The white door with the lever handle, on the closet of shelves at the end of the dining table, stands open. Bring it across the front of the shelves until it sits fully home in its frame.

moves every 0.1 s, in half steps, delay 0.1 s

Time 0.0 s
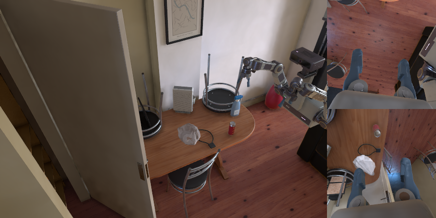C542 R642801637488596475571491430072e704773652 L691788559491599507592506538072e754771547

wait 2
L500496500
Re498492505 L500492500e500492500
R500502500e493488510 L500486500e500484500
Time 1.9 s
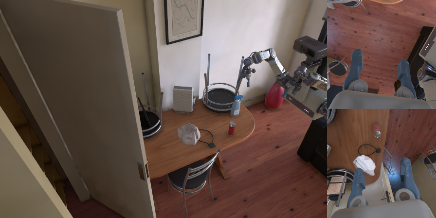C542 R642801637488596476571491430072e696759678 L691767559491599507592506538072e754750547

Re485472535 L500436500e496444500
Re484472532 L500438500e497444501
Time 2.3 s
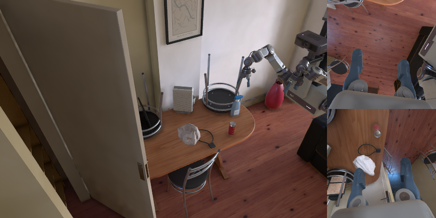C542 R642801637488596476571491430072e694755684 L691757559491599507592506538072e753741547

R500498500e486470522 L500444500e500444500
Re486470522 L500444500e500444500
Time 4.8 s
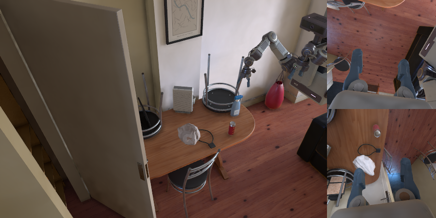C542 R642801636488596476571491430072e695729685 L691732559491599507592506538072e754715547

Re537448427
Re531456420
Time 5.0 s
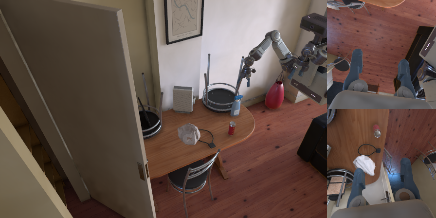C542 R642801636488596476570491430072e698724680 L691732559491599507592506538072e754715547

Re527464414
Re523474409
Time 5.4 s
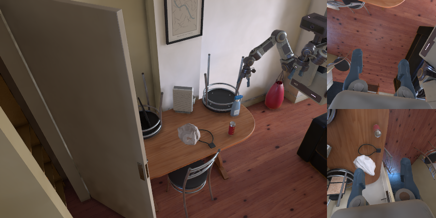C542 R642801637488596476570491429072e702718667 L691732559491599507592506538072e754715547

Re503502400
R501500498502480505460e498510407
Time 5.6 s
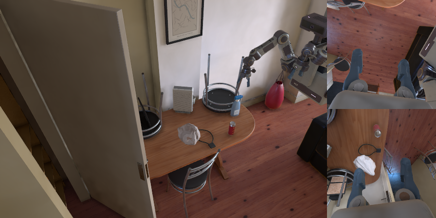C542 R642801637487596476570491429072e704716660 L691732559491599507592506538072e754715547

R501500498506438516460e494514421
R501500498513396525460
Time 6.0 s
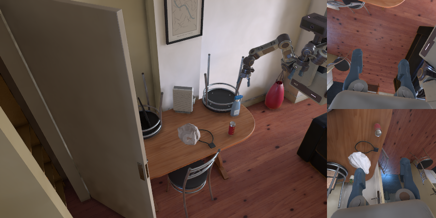C542 R642801637487596476585498448067e703718647 L691732559491599507592506538072e754715547

R500500500519352537460
R500500500519350537460
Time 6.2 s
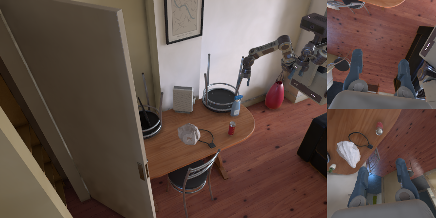C542 R642801637487596476598509483051e703719644 L691732559491599507592506538072e754715547

R500500500521350538460
R500500500519350537467
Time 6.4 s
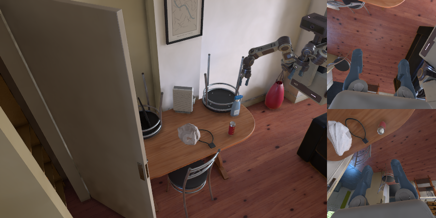C542 R642801637487596475596518523033e702720642 L691732559491599507592506538072e754715547

R500500500520350539500
R499500508517368536500
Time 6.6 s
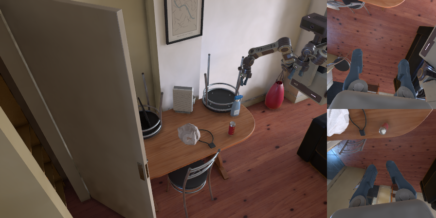C542 R642801637488596476577525559015e702721640 L691732559491599507592506538072e754715547

R497498523512406532500
R497496542506440527500
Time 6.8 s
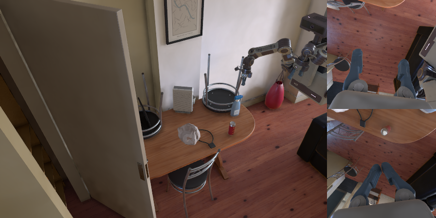C542 R642800637487596475546528584000e701722638 L691732559491599507592506538072e754715547

R493494565502460529500
R494492583499464532500e492498523
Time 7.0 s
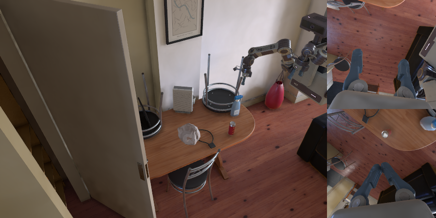C542 R642800639485596475525528592000e701722638 L691732559491599507592506538072e754715547

R496492592497466536500e486498531
R503492597498466539500
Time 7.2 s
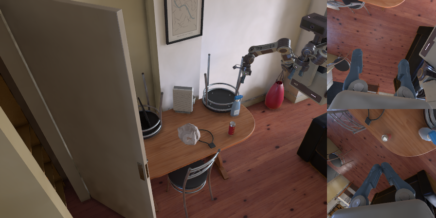C542 R642800645480594473514530594000e701721640 L691732559491599507592506538072e754715547

R507490597498466539500
R514490596498464539500
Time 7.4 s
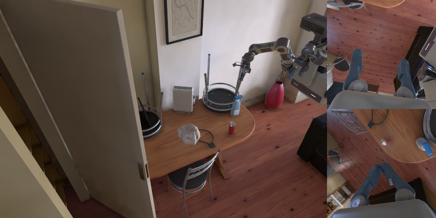C542 R641799652473591469502532595000e700721643 L691732559491599507592506538072e754715547

R520490594498464539500
R527490593498464539500
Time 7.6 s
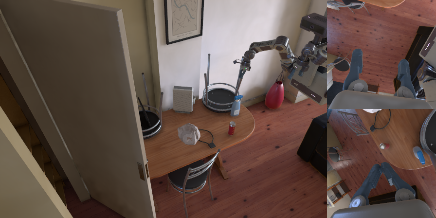C542 R642798658468589467493532594000e699720648 L691732559491599507592506538072e754715547

R532492591498466539500
R540492588498464539500
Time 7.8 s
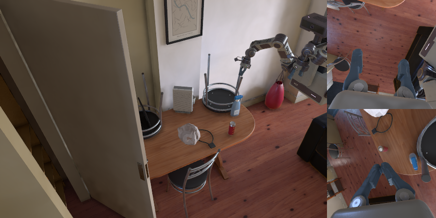C542 R644797667461584462478531592000e699719655 L691732559491599507592506538072e754715547

R545492586498464539500
R547492578497466536500
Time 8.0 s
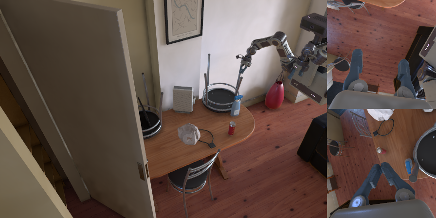C542 R647797674456579458466529589000e699719662 L691732559491599507592506538072e754715547

R541494564498472530500
R533496545499478522500
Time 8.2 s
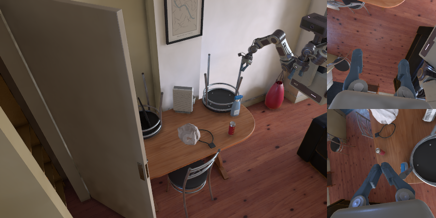C542 R650796681453574453455526585000e701719671 L691732559491599507592506538072e754715547

R521498527
R510498513499494506500
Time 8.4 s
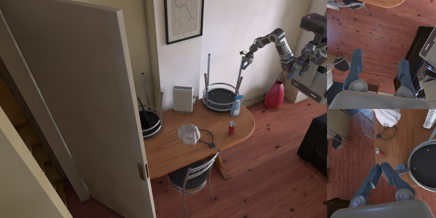C542 R653795685451571449447523582000e702720677 L691732559491599507592506538072e754715547

R505500504
hold
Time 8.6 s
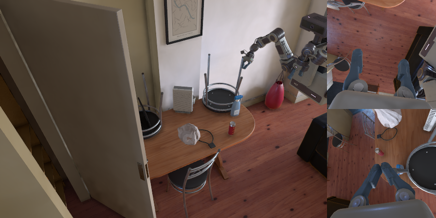C542 R655795686451570448445521581000e703720679 L691732559491599507592506538072e754715547

hold
hold
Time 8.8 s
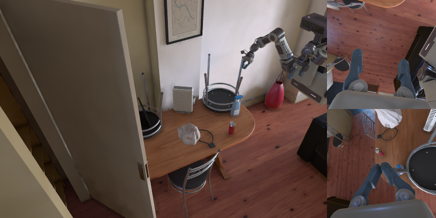C542 R655795687451569447445521580000e703720679 L691732559491599507592506538072e754715547

hold
B503501500
B507503499
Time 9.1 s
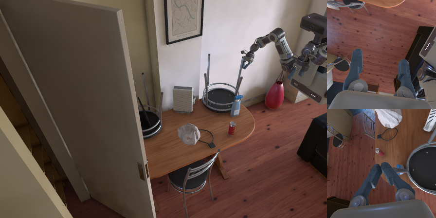C542 R655795687451569447445521580000e703720679 L691732559491599507592506538072e754715547

B512505499
B516506498
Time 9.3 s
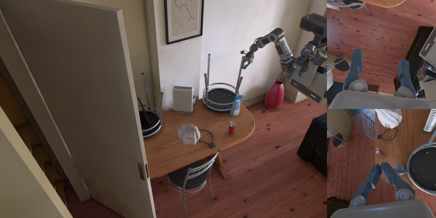C542 R654795685450569448445521581000e702720678 L689732558491599507592506538072e753715546

B520507498
B524508498
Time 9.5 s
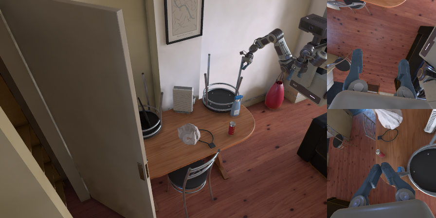C542 R651795683450569448445521581000e700720676 L687732556491599507593506537072e751715544

B527510498
B531512497
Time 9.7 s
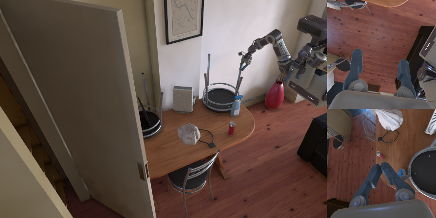C542 R647795680450569448445521581000e696720673 L682732552491599507593506537072e747715540

B535514496
B539515496
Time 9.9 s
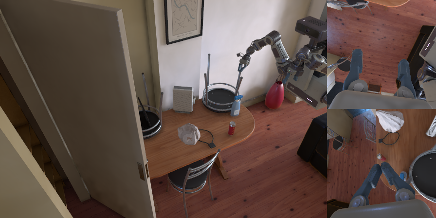C542 R643795675450569448446521581000e692720668 L677732548491599507593506537072e742715536

B542515496
B546516496
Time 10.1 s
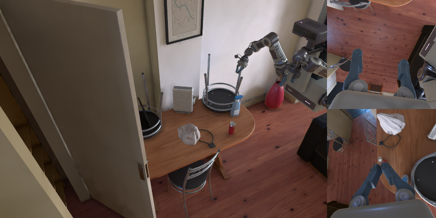C542 R637795670450569448446521581000e686720663 L671732542491599507593506536072e735715530

B549518495
B552520495
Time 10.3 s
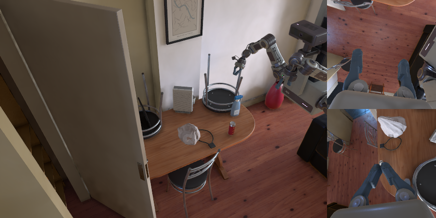C542 R630795664449569449447521582000e679720657 L663732535491599508593506536072e728715523

B554521494
B557521494
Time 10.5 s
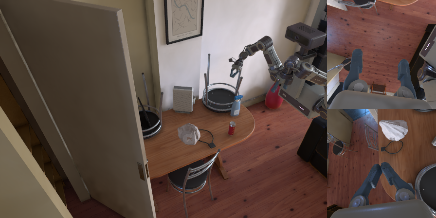C542 R622795656449569449447521582000e671720649 L654732528491599508594506535072e719715515

B560522494
B563523494
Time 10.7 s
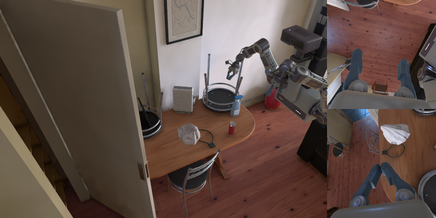C542 R615795651449569449448521583000e663720641 L646732522491599508594506534072e709715507

B565524494
B567525493
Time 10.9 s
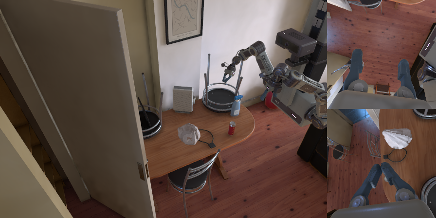C542 R603795640448569450449521583000e653720633 L633732511491599508594506533072e698715498

B569525493
B570526493
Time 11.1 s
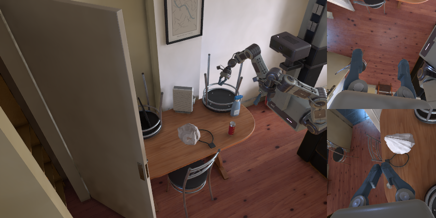C542 R593795631447569450450521584000e643720623 L621732502492599508594506532072e687715488

B571526493
B572527493
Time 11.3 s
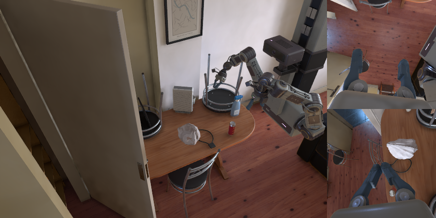C542 R582795622447569451450521584000e632720614 L609732493492599508595506531072e674715478

B573527493
B574528493
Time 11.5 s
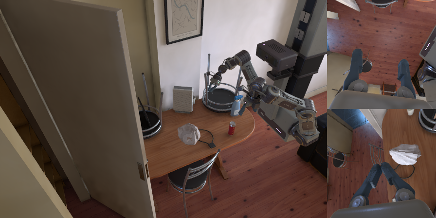C542 R570795613446569452451521585000e621720604 L596732483492599508595506530072e662715468

B575528493
B575528493
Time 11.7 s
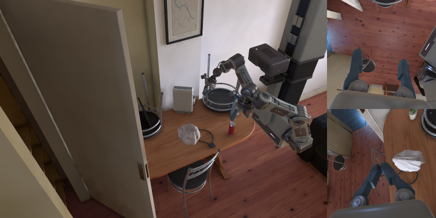C542 R559795603446569452452521585000e609720594 L583732473492599508595506529072e649715458

B575527492
B575527492
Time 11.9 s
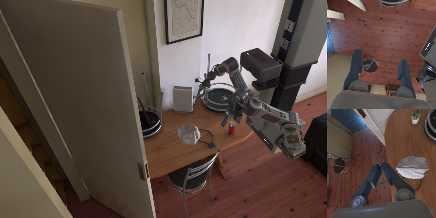C542 R547795594446569453453521586000e597720584 L570732464492599508596506528072e635715448

B574527493
B573527493
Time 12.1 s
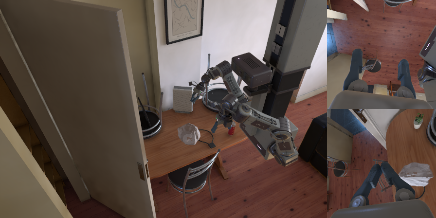C542 R535795585445569453454521586000e584720575 L556732454492599508596506527072e621715438

B572527493
B571527493
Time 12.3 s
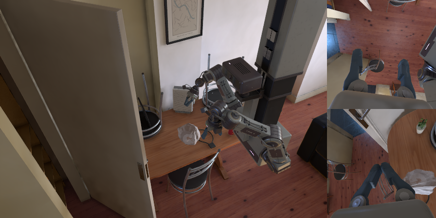C542 R523795576445569454455521587000e572720565 L543732445492599508596505526072e608715428

B570526493
B568525493
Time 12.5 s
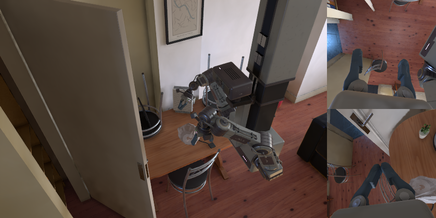C542 R511795567444569454456521587000e561720556 L530732436492599508597506525072e595715418

B566524493
R500500500 B564524494
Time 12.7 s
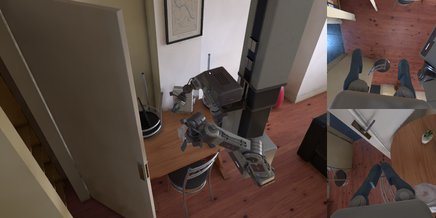C542 R500795559444569455457521587000e549720547 L518732428492599508597506524072e582715409

B562523494
B560522494
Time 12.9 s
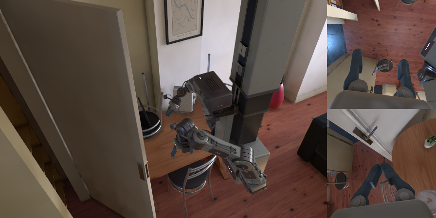C542 R490795552443569455457521588000e538720539 L506732421492599509597506524072e570715401

B557521494
B554520495
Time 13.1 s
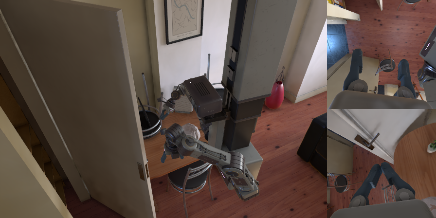C542 R480795545443569456458521588000e528720532 L495732414492599509597506523072e558715393

B551519495
B549518495
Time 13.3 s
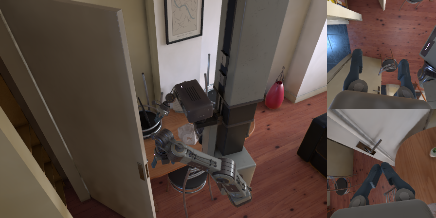C542 R471795539443569456459521589000e519720525 L485732408492599509597506522072e548715387

B545517496
B542516496
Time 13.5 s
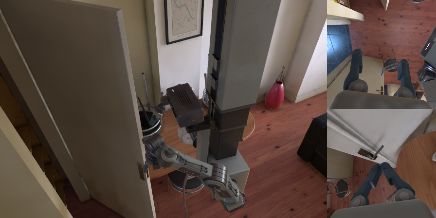C542 R462795534442569457459521589000e510720520 L476732402492599509598506521072e538715381

B538514496
B534513496
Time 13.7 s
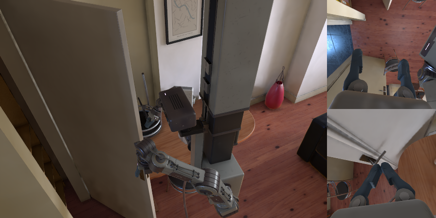C542 R457795530442569457460521589000e503720514 L470732399493599509598506521072e530715375

B530511497
B527510498
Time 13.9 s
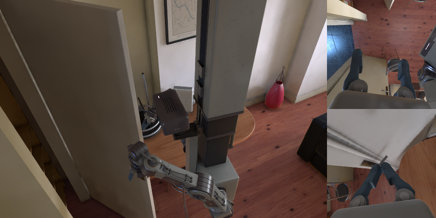C542 R451795526442569457460521589000e497720510 L463732395493599509598506520072e524715371

B523508498
B519507498
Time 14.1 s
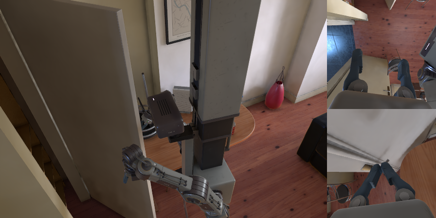C542 R445795523442569458461521589000e492720507 L457732391493599509598506520072e518715368

B514506498
B510504499
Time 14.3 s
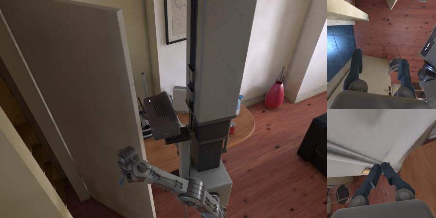C542 R442795521441569458461521589000e489720505 L454732389493599509598506520072e514715365

B507502500
hold
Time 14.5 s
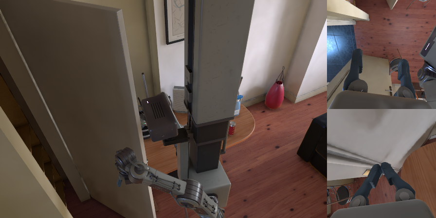C542 R441795520441569458461522590000e487720503 L452732388493599509598506520072e512715364

hold
hold
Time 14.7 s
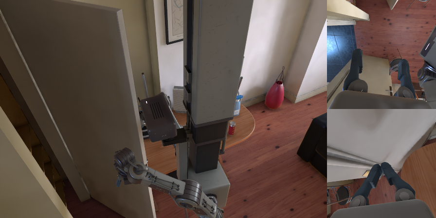C542 R440795519441569458461521590000e486720503 L452732388493599509598506520072e511715364

E497503
E481521
